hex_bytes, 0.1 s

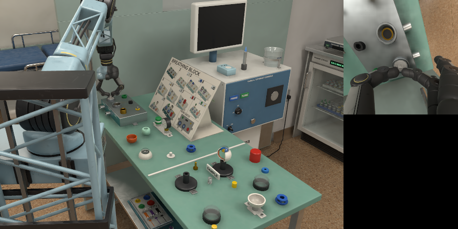R -329 715 1662, 2 100 1, -100 2 -10, 4, tips 0 -16 158, 30 94 177, 0 12 160, -30 94 177. Base. Camera 790, 0 45 89, 100 0 0

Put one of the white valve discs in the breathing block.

80080180F800800800FFF800800800800800800800800800800800800800800800
